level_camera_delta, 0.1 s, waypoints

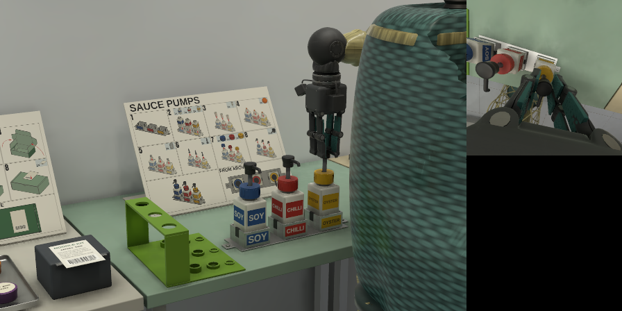R 206 467 1717, 0 100 0, 87 0 49, 25. Camera 660, 0 27 96, 100 1 0

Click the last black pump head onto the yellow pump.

R500503500500499500475
